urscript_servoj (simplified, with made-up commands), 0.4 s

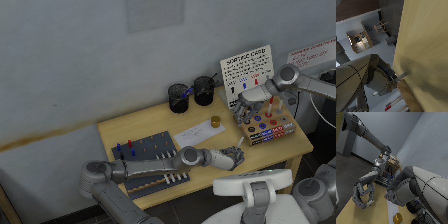R joints 69 87 -69 107 -31 53 115, 514 -213 185, -3 33 -94, 18 93 32, 1, tips 17 42 134, 25 61 135, 7 57 135, -11 46 60. L joints 75 37 -93 111 -36 1 21, 476 -178 52, 56 -77 -31, 83 54 17, 4, tips 17 -41 133, 25 -61 135, 8 -61 135, -11 -39 65. Torso joints 522. Base. Camera -451 394 1602, 60 -20 -77, -35 -94 -3
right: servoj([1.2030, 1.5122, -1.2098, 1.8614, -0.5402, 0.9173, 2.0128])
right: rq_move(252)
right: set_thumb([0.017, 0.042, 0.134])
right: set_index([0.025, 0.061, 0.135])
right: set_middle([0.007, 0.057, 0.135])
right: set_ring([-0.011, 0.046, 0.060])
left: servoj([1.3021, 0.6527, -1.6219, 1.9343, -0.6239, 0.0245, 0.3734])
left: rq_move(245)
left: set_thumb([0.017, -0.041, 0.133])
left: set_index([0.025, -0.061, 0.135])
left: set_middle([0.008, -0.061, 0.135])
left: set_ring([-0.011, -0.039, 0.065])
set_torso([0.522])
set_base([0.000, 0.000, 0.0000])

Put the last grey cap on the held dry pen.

right: servoj([1.1288, 1.5924, -1.1897, 1.9344, -0.4962, 0.9073, 1.9495])
right: rq_move(255)
right: set_thumb([0.016, 0.053, 0.131])
right: set_index([0.024, 0.053, 0.132])
right: set_middle([0.006, 0.053, 0.133])
left: servoj([1.3007, 0.6526, -1.6212, 1.9332, -0.6239, 0.0251, 0.3729])
left: rq_move(255)
left: set_thumb([0.022, -0.068, 0.121])
left: set_index([0.023, -0.047, 0.130])
left: set_middle([0.006, -0.049, 0.128])
set_base([0.000, 0.000, -0.0003])
